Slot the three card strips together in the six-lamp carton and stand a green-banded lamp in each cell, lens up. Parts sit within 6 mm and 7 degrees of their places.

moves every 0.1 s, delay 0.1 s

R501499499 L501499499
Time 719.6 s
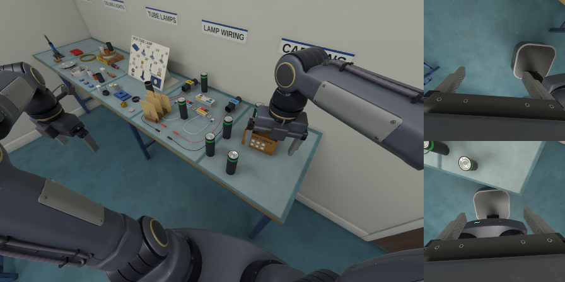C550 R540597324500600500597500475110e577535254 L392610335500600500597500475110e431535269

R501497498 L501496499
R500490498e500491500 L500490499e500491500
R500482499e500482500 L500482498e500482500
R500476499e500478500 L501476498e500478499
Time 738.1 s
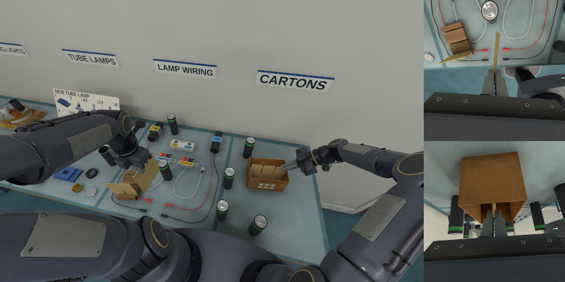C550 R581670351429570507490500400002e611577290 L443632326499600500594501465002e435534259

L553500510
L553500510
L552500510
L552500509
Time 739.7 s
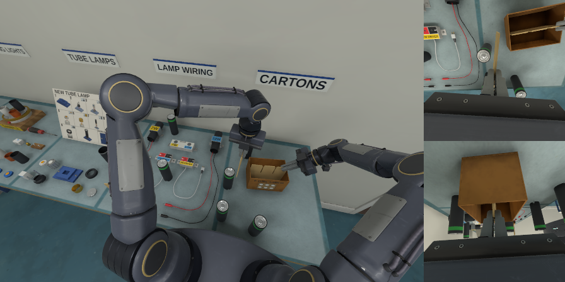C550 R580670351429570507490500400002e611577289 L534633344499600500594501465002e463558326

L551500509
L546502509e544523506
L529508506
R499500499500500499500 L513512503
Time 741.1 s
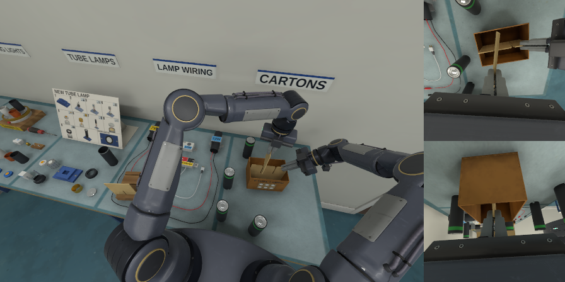C550 R580670351429570507490500400002e610577289 L557636349500600500594500465002e482567329

L499499499
hold
L499502499
L499507499
L499512499
L499514499
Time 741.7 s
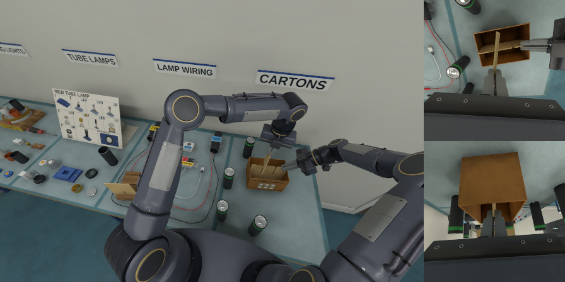C550 R580670351429570507490500400002e610577289 L557640349500600500594500465002e482568329

L498515499
L498515499
L499514499500498500500
L500513499500494500500
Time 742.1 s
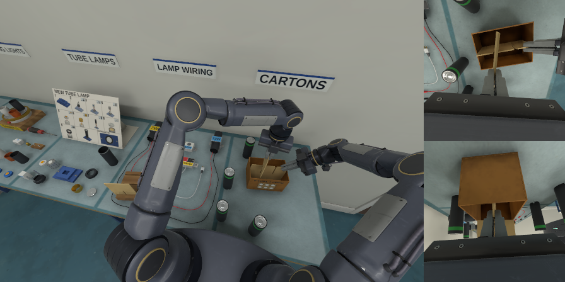C550 R580670351429570507490500400002e610577289 L557645349500600500594500465002e483570330

L501512499500490500500
L501513499500486500500
L501514499500486500500
L501515499500489500500e504508504
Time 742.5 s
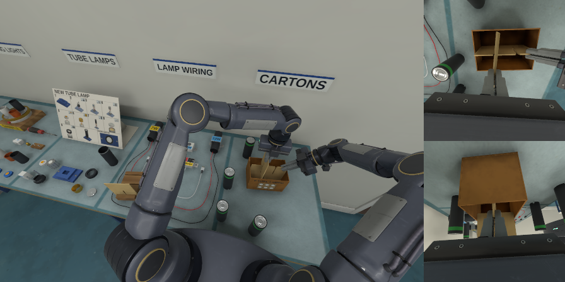C550 R580670351429570507490500400002e610577289 L558652349499600500599501484002e485572331

L500518499500493500500
L499523499
L499525499
L499526499
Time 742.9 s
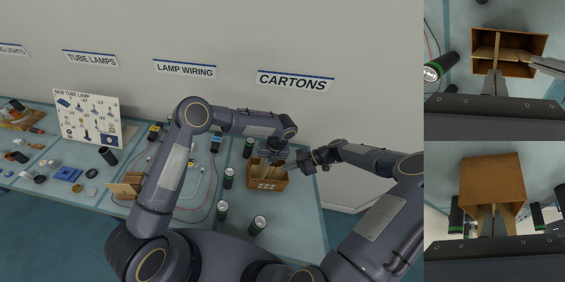C550 R580670351429570507490500400003e610577289 L558660348499600500600501490002e486575332

L499525499
L498523499
L498519499
L498514500
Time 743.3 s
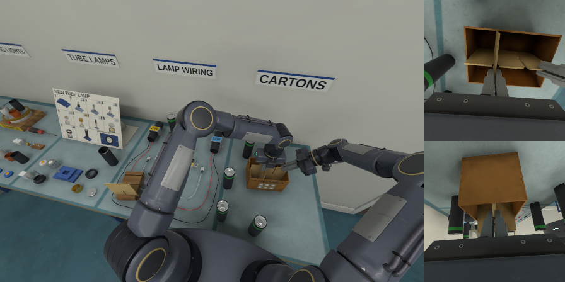C550 R580670351429570507490500400002e610577289 L559670348500600500600500490002e488579334

L499509500500500500500
hold
hold
R499500500500500500514 L498503500500500500514
hold
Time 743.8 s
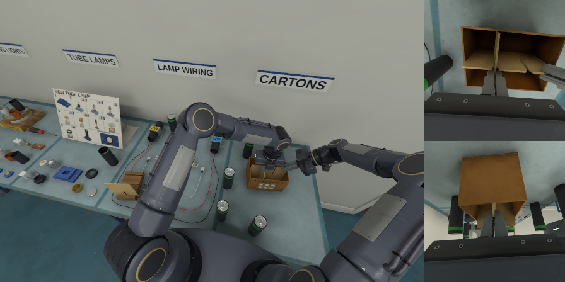C550 R580670351429570507490500400002e610577289 L559672349499600500600501490002e489581334

hold
hold
R499497499 L499497499
R502490497 L499488498e497497500
